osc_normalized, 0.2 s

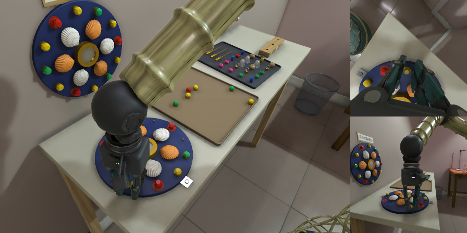R 794 189 48, 0 1 -100, 99 10 0, 23. Base. Camera 630 418 523, 21 -70 -69, -93 -35 6

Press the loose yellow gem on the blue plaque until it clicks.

[0.002, -0.001, 0.004, 0.000, 0.000, 0.000, 0.59, 0.000, 0.000, 0.000]
